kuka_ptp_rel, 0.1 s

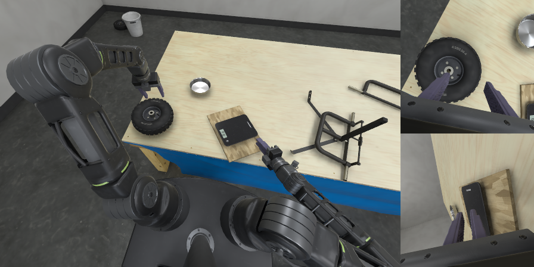R joints 115 76 57 142 -13 -11 -22, 440 -229 112, 83 39 -41, -35 -21 -91, 16. L joints 10 24 -6 97 -20 45 11, 562 349 226, 19 0 -98, 25 -97 5, 76. Torso joints 516. Camera 36 11 846, 48 8 -87, 17 -98 0

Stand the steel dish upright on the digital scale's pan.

R: PTP_REL {A1 1.81, A2 -2.47, A3 2.84, A4 -0.23, A5 1.31, A6 2.90, A7 1.42}
R: GRIP(55.7)
L: PTP_REL {A1 -1.96, A2 2.44, A3 -1.06, A4 -0.74, A5 -0.82, A6 -3.21, A7 4.91}
L: GRIP(60.1)
